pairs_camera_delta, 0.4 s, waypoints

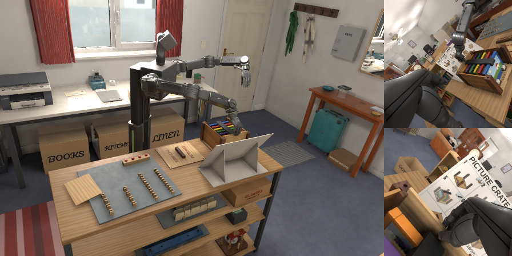R 299 39 1873, -13 90 41, 61 40 -69, 2, tips 13 31 105, 17 46 106, 4 45 106, -10 43 102, -24 40 92. L 398 -333 2162, -8 95 29, -5 -29 95, 81, tips 13 10 103, 18 -89 104, 3 -90 105, -11 -90 102, -24 -88 86. Base. Camera 1079, 9 -87 -48

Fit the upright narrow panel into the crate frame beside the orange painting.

R: position x=-2 y=+7 z=+4 rotation rx=+0.0 ry=+0.0 rz=-0.1 grip=-2 thumb thumb_x=+0 thumb_y=+9 thumb_z=-3 index index_x=-1 index_y=-6 index_z=-2 middle middle_x=+0 middle_y=-2 middle_z=-1 ring ring_x=+0 ring_y=-1 ring_z=-1 little little_x=+0 little_y=+0 little_z=+0 | L: position x=+0 y=+0 z=+0 rotation rx=+0.1 ry=+0.0 rz=+0.0 | base forward=+0 left=+0 turn_left=+0.0
